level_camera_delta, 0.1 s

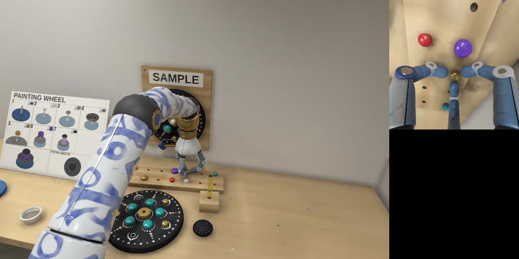R -18 553 772, 0 100 -1, 40 1 92, 24, tips 0 -20 132, 18 10 133, -17 10 132. Base. Camera 1377, 1 44 90, 100 -1 0

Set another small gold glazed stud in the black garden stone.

R500506500500500500501t500500500i500500500m500500500
